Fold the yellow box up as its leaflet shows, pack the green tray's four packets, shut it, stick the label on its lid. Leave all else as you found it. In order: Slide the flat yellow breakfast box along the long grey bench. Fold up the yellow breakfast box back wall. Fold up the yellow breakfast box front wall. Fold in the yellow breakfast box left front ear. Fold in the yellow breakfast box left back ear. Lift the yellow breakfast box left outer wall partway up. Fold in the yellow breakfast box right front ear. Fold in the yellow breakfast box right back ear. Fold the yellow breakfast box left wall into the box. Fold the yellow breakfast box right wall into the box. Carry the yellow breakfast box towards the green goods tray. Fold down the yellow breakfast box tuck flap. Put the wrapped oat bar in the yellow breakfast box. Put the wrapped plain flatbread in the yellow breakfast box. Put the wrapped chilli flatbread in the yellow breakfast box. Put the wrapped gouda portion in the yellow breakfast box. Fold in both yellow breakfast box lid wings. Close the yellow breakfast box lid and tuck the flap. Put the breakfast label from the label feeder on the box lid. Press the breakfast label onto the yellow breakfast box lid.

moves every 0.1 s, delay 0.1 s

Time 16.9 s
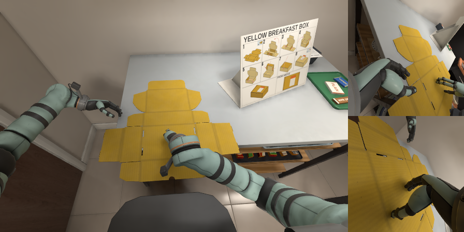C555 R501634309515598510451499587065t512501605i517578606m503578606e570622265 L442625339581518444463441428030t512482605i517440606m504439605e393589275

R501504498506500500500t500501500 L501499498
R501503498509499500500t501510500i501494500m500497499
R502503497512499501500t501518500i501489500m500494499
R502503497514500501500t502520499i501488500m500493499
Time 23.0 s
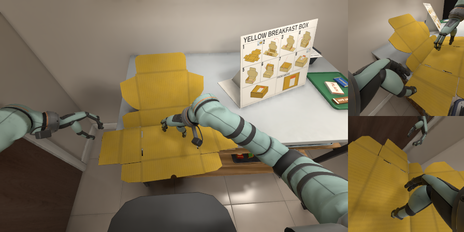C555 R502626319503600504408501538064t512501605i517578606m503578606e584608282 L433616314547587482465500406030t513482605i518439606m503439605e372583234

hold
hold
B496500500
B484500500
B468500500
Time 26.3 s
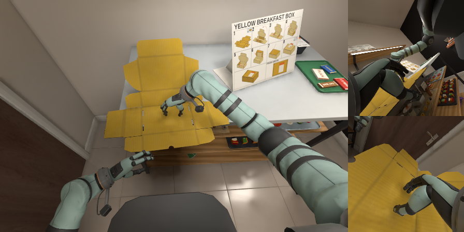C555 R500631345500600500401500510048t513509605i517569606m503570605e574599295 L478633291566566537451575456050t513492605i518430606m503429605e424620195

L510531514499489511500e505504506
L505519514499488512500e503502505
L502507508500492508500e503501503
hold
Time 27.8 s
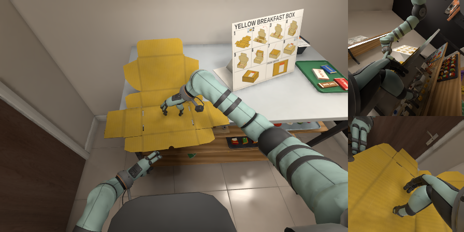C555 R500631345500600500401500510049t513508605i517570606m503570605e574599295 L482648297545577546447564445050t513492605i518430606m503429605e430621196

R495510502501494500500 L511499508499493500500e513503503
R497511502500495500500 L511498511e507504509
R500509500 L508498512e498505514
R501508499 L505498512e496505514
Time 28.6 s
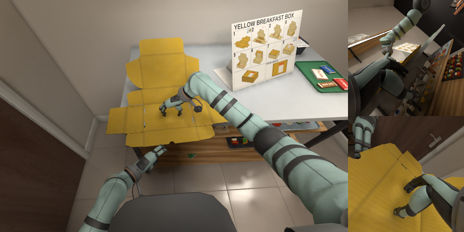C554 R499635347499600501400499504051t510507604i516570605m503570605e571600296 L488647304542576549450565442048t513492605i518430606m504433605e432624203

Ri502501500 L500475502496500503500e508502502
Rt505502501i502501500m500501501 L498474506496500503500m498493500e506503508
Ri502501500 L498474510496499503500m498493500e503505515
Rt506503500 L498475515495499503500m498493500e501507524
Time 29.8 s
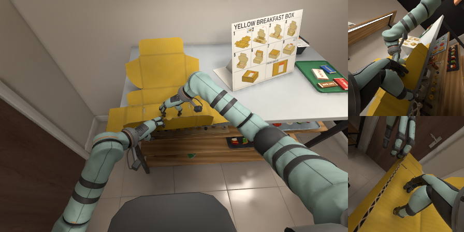C555 R498634347499600500400499504051t511507604i519571606m504570605e571600296 L485626322527591532441542431051t513492605i518430606m503427605e425626237

Ri499500500 L498504514497500502500m500498501
L499504510
L499503506499500501500m500499501
Ri500499500 L500499498500500500500
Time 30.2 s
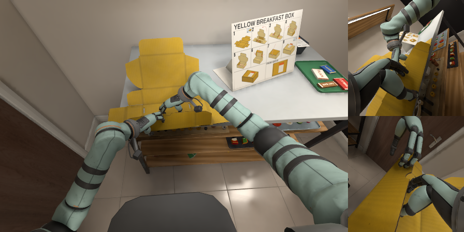C555 R498634347499600500400499504049t514509604i518571606m503570605e571600296 L484627327526592530441539430051t513492605i518430606m503427605e425625242

L501496489502500499500
Rt505503501 L502495482503500497500m499500500
Ri499499499 L503497476504500496500
Rt505502501 L503501474505500496500m499501500
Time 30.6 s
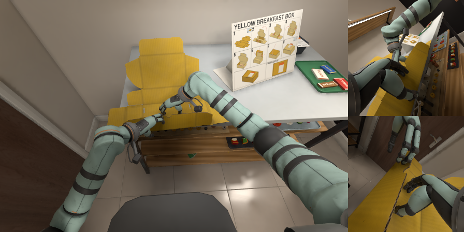C555 R498634347499600500400499504049t514509604i518571606m503570605e571600296 L485626322527591532441542431051t513492605i518430606m504427606e425626237

R501510499m500503501 L502505473506500495500
Rt504502500 L496511466506500494500m500501500
L488515462506501495500
R501508499 L483511474506505498500
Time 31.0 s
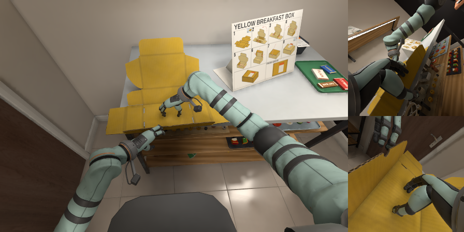C555 R498634347500600500400500504049t514508605i517570605m504570605e570599296 L485628310534585540445552435051t513492605i518429606m503428606e422625218

R501506499i501501501 L477503489506509501500
Rt503501501 L466498496507514506500e431466516
L456496496508517511500e420448524
L451495494508516514500e423433525
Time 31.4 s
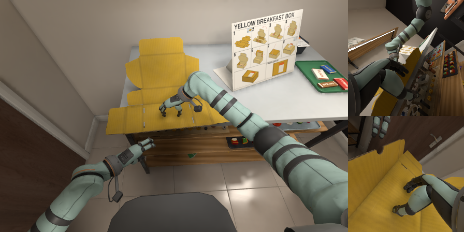C555 R498634346500600500400500504049t514509605i518570605m504571605e571599296 L472630302537582544433556452050t513492605i518429606m503429606e390609216

Rt502501500 L451495494508515515500e435422526
Ri500501500 L452495497508513518500e450419525
Rt501501500 L454496502508509521500e466424523
Rt501501500m499504502 L460496515507506521500e483450520
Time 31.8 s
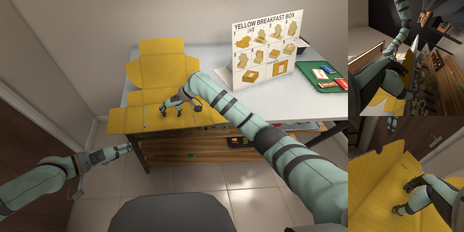C555 R499634347500600500400500504049t514508605i518570606m504570605e571599296 L453629300528584547415544472050t513492605i518429606m503429606e371583224

L468497528506504520500
Rm499504501 L478498528504500519500
Rt500501500 L486498522503496516500
Rm499505501 L494497512502496509500
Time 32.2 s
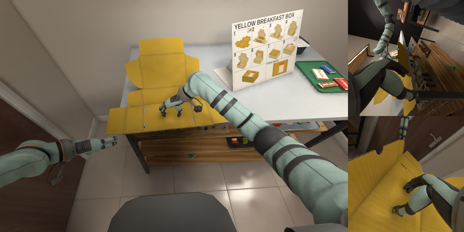C555 R498634346499600500400499504049t514508605i518571606m503570605e571600296 L438628309506584553404519480050t513492605i518430606m503429606e367571231

hold
Rt500501499 L501499500
Rm500505501
L503501499501500501500
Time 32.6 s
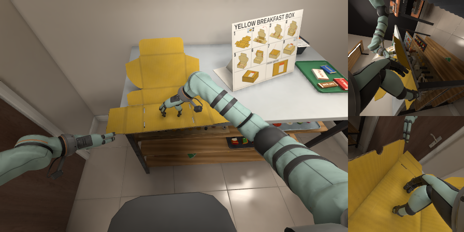C555 R499634346500600500400500504050t514508605i518571606m503570605e571600296 L436627312497584555403512477050t513492605i518429606m503429606e368574232

Rt499501500m500506501 L512508495507501503500
L523513491513501504500
L529508496511500503500
Ri499499500 L530500504506499502500
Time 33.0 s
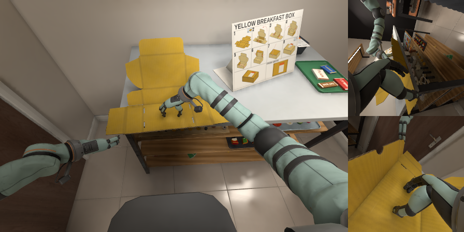C555 R499634346499600500400499504050t514508604i518571605m503570605e571600295 L441631311495578563403511479050t513492605i518429606m503429606e372585227

R501506499500500499500t499501501 L519493513501500500500
L506488521496500499500
L503486531486500496500e495485549
L508486538474500493500m500500499e499476568
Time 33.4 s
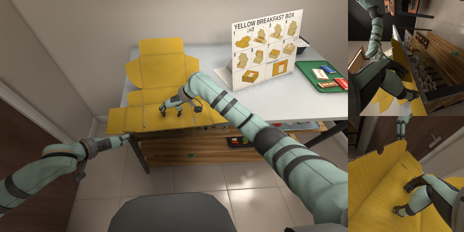C555 R498634346499600501400499504050t513509604i517571605m503571605e571600296 L448629316494576565403510479050t513492605i518429606m503429606e377594233

R501506500t499500500 L519488539461499490500m500500499e510473582
Ri500499499 L528490535454498491500e524477583
L534492523465498496500e530486565
L537494510482499502500
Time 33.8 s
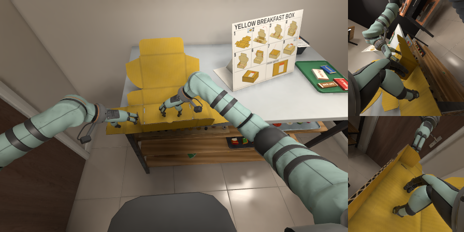C555 R499634346500600501400500504050t513508605i517570605m503571605e571600296 L456626330504598517405509472049t513492605i518429606m504430605e382585265

Ri501501500 L535500497492500506500m500499500
Ri501501501m499504502 L532504489496500506500
Rt498501500 L525507486499500504500
L517509487i500499500
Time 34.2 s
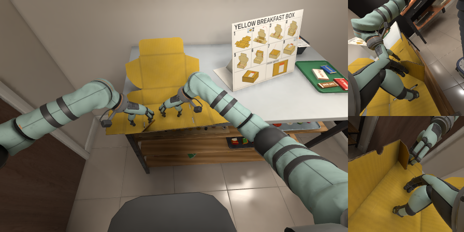C555 R498634346500600501400500504050t513508604i518570605m503572605e571600295 L471626330498600499405497470049t513492605i518430606m503430605e393583280

L509507491
L502501497
Rm500503501 L493494506500500499500i500498500
L484488514500500498500
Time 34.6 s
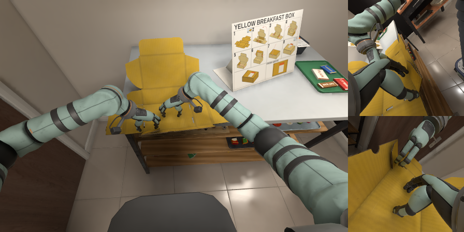C555 R498634346499600501400499504050t513508604i518571605m503571605e571600295 L475629326496600499405496470050t513492605i518430606m503429605e394585280

Rt498500500 L474489515501500496500
L467492511503500494500
L467496503508500494500i500501500
L470498497511500496500
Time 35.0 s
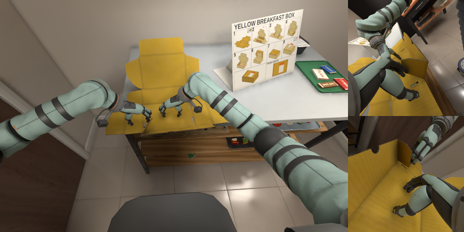C555 R498634346499600501400499504050t513508604i518571605m503572605e571600295 L465625331502600501405502470050t513492605i518428606m503429605e389582276

Rm500502501 L479498500506496497500
Rt497500500i499500500 L488497507498491496500
L488495515490484494500
L484493520486478491500
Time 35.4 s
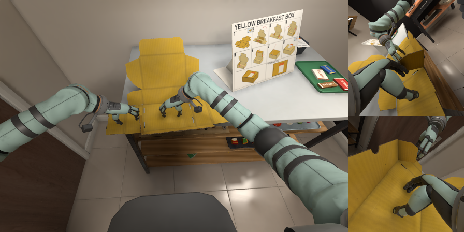C555 R499634346499600501400499504050t513508604i518570605m503571605e571600295 L455624333508599509407511464050t513492605i518429606m503429605e383583268

L482493522485475490500
L481493522485474490500
L480494522486474490500
L480497524486475490500
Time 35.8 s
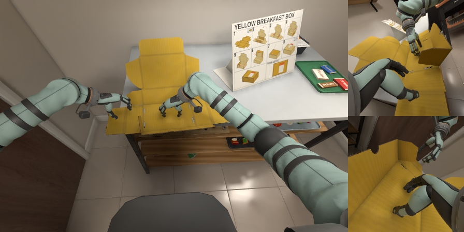C555 R498634346499600501400499504050t513508604i517570605m503571605e571600295 L447621342525596491432511428050t513492605i518429606m503429605e382579269

Ri500501500 L481505527486478489500
Rt497501501 L483513530487481489500
L488514525491486492500
Rt497501500 L493513518495492495500
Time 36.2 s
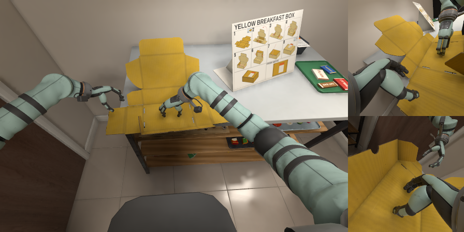C555 R498634346499600501400499504050t513508605i517570605m503571605e571600295 L440623353543589483456504410050t513492605i518429606m503429605e385581272

Rt498501500i500499500m500501501 L499515519497494496500
Rt500511499i500492500m500496500 L505517522497495496500
Rt501522497i500485499m500492499 L517511516498497497500
Rt502527495i500483498m500491499 L526502506
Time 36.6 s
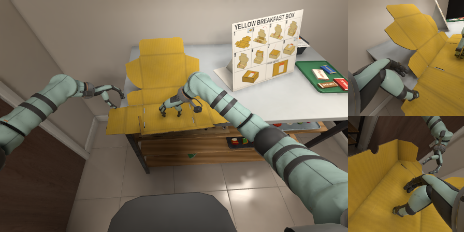C555 R498634346500600501400500504048t513508605i517568606m503570605e571600295 L440630362552583481467500406050t513492605i518429606m503429605e394585279

Rt501520496i500489498m500495499 L520493495502502503500
Rt500506499i500498500m500501500 L510487486505506506500
Rt499486502i500505501m500501501 L509484477509512511500
Rt499480503i500513502m500508502 L514484472512518515500
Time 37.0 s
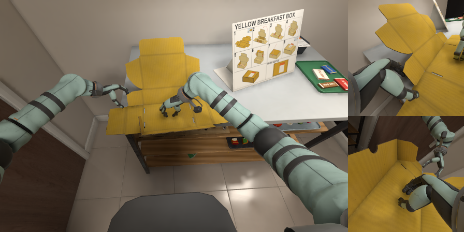C555 R498635346499600500400499504019t514529602i517559604m503563604e571600295 L446628360548586482463501407050t513492605i518429606m503429605e392584278

Rt499481502i501516501m500510501 L524486475514527518500
Rt499482501i501518501m500511501 L532490483515535520500
Rt499484500i501515499m500509500 L537495497513535519500
Rt499485500i500510499 L539500508511531516500
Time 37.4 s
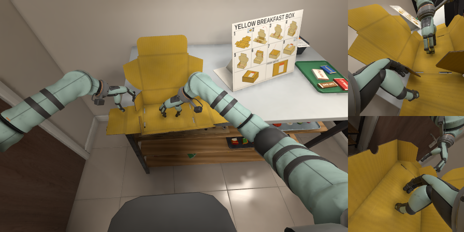C555 R498634346499600500400499504045t513514604i518572606m503571605e571600295 L456623351514599491425504434050t513492605i517430606m503429605e393580282

Rt499486500i500504500m500505501 L535505515507521511500
Rt499486500i500495501m500503501 L528507518504512507500
Rt499487500i500492501 L519509517501505504500m500499501
L512510514
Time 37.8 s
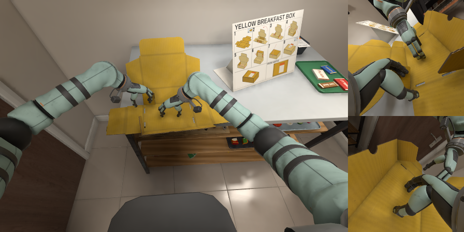C555 R498634346500600500400500504056t513507604i518578605m504573605e571600295 L468626356498600498410497456050t513492605i518430606m503430605e405580291

Ri500494500m500501502 L506507509
Rt500498500i500493500
Rt500501500i499493500m500500502 L495493493
Rt500504500i499494500 L489487484500498499500m500498500
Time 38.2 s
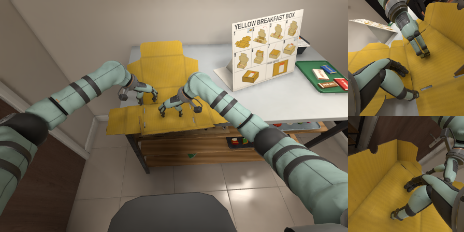C555 R498634346499600501400499504062t512499604i518573605m504573605e571600295 L471629361497600498410496457050t513492605i518430606m503430606e410580293

Rt500505500m500499501 L481486479499495496500
Rt500507500m500498501 L473489479497490493500
Rt500508500 L468493484493482490500m500501500
Rt500508500i500500499m500497501 L467496490491476488500
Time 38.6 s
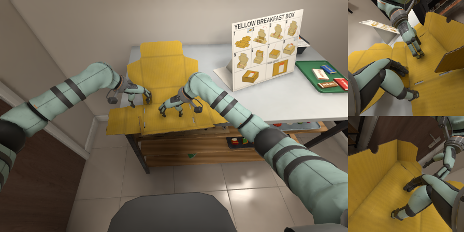C555 R498634346498600501400498504058t512501604i517568605m504574605e571600295 L463624353502600497413500450050t513492605i518430606m503428606e398579286

Rt500508500m500496501 L472494493493484492500
Rt501508500i501501500 L477490492498495497500
Rt501508500i501502501m500496501 L473487487502502497500
Rm499495500 L464488480504506496500
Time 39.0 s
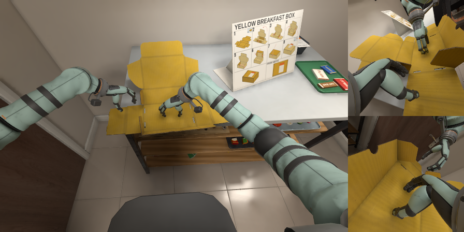C555 R498634346499600501400499504053t512505604i517568605m504573605e571600295 L451621349516598490427505432050t513492605i518430606m503429606e388578277

Rt501507500i500502500 L461495472509511492500
Rt501507500m499494500 L462503468513515488500
L463508466515518486500
Rm500494501 L464511466515519486500
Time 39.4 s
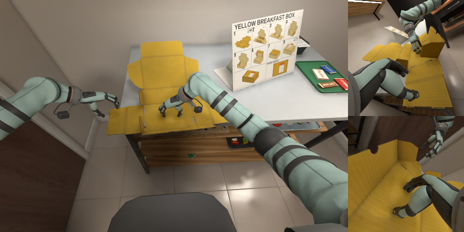C555 R498634346499600501400499504052t512507604i518570605m503572605e571600295 L433619336529596502418525448050t513492605i518430606m503429606e376582255

L467515469514517487500
Rt501507500 L472520473512515489500
Rm501494500 L482527481509511492500
Rt501505501 L492531490505506495500
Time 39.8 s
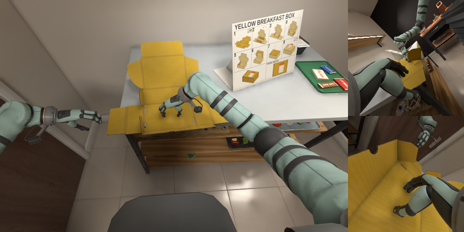C555 R498634346499600501400499504049t512509604i518571605m503572605e572600295 L421625325546588511416547473050t513492605i518430606m503429606e376589245

L498520496
Rt501504501 L500506498500501500500
L501500499
Rt501502500
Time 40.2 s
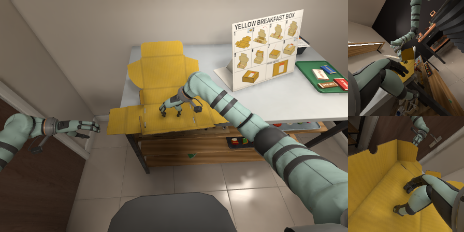C555 R499634346500600501400500504047t513510605i518571605m504569605e571600295 L419634322551585512417552480050t513492605i518430606m503429606e379594244

Rm500498500
hold
Rt500501500m500499500
L502499501
Rm500500501
Rt501500500
Rt500499500i500499500m500501501 L501498500
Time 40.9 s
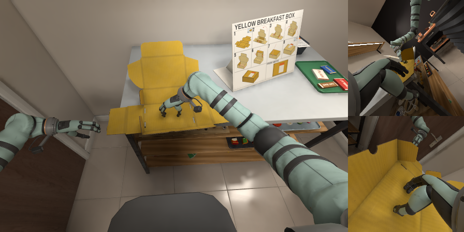C555 R498634346500600501400500504047t513510605i518571605m504568605e571600296 L419634322550586512417552480050t513492605i518430606m503429606e380594245

hold
Rm500502501 L501507500
Rt500498500 L502521500
Rm500503501 L503526500
Ri500500501 L503521500
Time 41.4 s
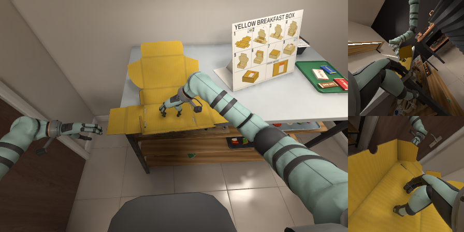C555 R498634346500600501400500504047t513510604i518570605m504568605e571600295 L419641322551585512417552480050t513492605i518430606m503429606e383598246

Rt500497500m500504501 L502512500
L501504500500500501500
Rm500504501
Rt500496501m499504501
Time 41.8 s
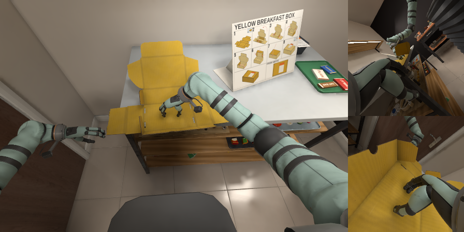C555 R498634346499600500400499504047t513510604i518570606m504569605e571600295 L420645322550586512417551480050t513492605i518430606m503429606e384599247

Rm499505501
Rt500495500i500500499 L505499501500500499500
L514500501501500497500
Rm500505500 L516495501501500496500
Rt500494500 L511485501501500495500e504506498
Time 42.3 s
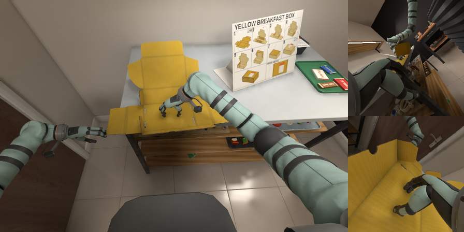C555 R499634346500600501400500504048t513509604i518570605m503569605e571600295 L423645323553584512418554480049t513492605i518430606m503432605e385601246

L510473502502500494500m500495500e502504497
Rm500506501 L513463504502500493500m500493500
Rt501497500i500502501 L521457506502498493500m500492500
L530454508502495494500m500494500
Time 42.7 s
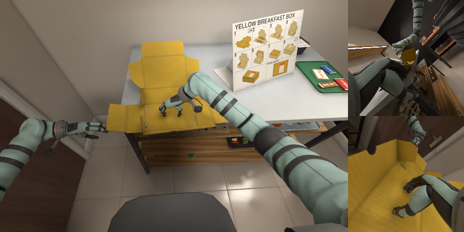C555 R499634346500600501400500504050t512507604i518569605m503571605e572600295 L427635324559579514423561482049t513492605i518430606m504432605e386601245

Rt501497500 L536457511502494494500
Ri500502500 L538464515504497495500
Rt501498500 L539472521506500498500m499498500
Ri500502500m501502501 L540479526506503501500m499499500
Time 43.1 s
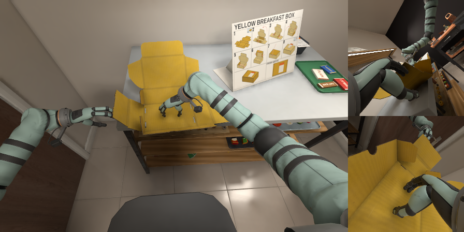C555 R498634346499600500400499504052t512507604i518570606m503572605e571600296 L441617329564573521429568480051t513492605i518430606m504427605e386602246

L540486528506504504500
L539493530507504507500m500500501
Rt501499500 L536498525506502507500m500501501
Rm500502501 L532501516503501505500m500502500
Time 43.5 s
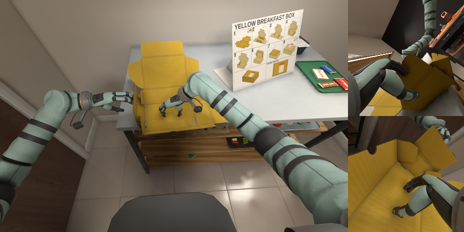C555 R498634346499600501400499504052t513507604i518570605m504572605e571600295 L458611341562575525425565490051t513492605i518430606m503427605e393602262

Rt501500501m500501501
Ri500503500 L493498497500499500500
L465500480497497496500i500498500
Ri500501500m500500501 L440508458492495491500e468502446
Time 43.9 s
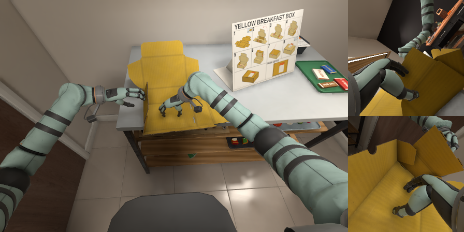C555 R498634346499600501400499504052t513507605i518572605m504572605e571600295 L464611345559576526422563492050t513492605i518430606m503429605e396601266

R502501501i500498500 L439507456491495490500e470498445
R502492505t500501500 L459498473
R503478511m500500501 L478485493497499502500i500501500
R505463517501501500500m500499500 L489469507496500510500
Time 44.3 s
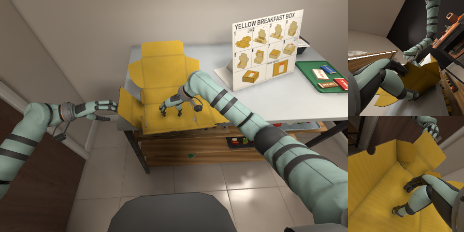C555 R499633347500600500400500504052t513507605i518571605m504572606e572599296 L442613330565572523430569481051t513492605i518429606m503429605e386601247

R513458514505500501500m500499499 L503462514494500516500
R526463505512499502500m500499499 L520466520493500519500
R538474495518499502500 L535477521494500518500
R547488487522499502500e544519468 L545490519495500516500
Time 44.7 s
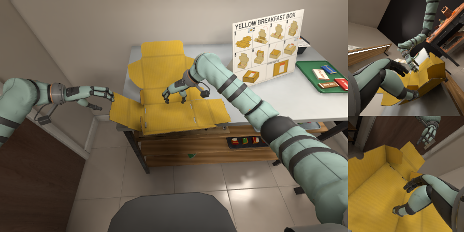C555 R507616352498599513400498504050t513508605i518571605m504571605e582593296 L444599336546587516416548475050t513492605i518430606m503429605e380582261

R550497482523498503500 L549499518495499515500
R550501480523498503500 L550503518495499514500
R549502480524498503500 L550504518495500514500
R549503481524499503500e531521438 L550504518496500514500
